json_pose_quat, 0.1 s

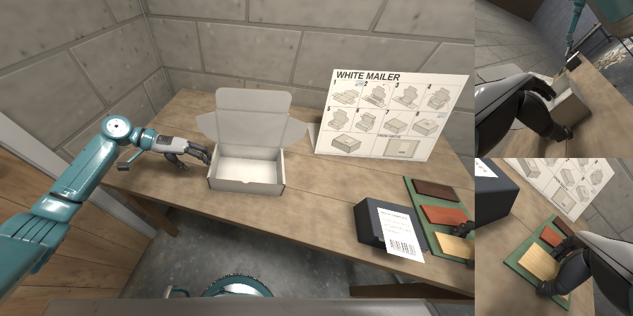R 251 -606 22, 3 -1 -100, 96 -28 3, 53, tips 15 11 124, 21 78 125, 4 80 125. L 474 130 91, -1 -47 -88, 3 88 -47, 72, tips 15 -3 125, 21 -90 126, 4 -90 126. Base. Head 0 52. Camera 157 1 521, 62 0 -78, 0 -100 0
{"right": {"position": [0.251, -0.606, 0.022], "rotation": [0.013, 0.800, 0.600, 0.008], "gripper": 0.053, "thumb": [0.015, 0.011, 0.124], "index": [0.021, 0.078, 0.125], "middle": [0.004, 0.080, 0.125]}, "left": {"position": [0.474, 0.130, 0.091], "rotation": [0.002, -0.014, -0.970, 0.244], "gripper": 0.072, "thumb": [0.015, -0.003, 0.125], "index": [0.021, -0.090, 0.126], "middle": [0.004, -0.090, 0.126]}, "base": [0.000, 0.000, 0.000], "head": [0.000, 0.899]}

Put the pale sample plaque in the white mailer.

{"right": {"position": [0.252, -0.607, 0.020], "rotation": [0.013, 0.800, 0.600, 0.009], "gripper": 0.037, "thumb": [0.017, 0.033, 0.121], "index": [0.021, 0.067, 0.123], "middle": [0.004, 0.075, 0.124]}, "left": {"rotation": [0.003, -0.013, -0.970, 0.243], "thumb": [0.015, -0.004, 0.125]}, "head": [0.002, 0.898]}
